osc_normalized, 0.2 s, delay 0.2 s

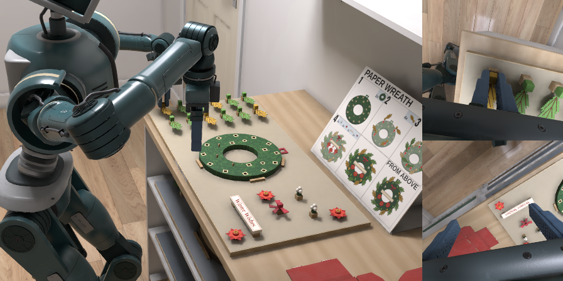R 363 -235 1150, 0 0 -100, 0 100 0, 110. L 244 428 887, -3 5 -100, 94 34 -1, 12. Base. Camera 373 -1370 1778, 2 87 -50, 100 0 3

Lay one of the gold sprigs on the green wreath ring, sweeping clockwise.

[0.000, 0.000, 0.000, 0.000, 0.000, 0.000, -1.00, 0.000, 0.000, 0.053, 0.000, 0.000, 0.000, 0.79, 0.000, 0.000, 0.000]
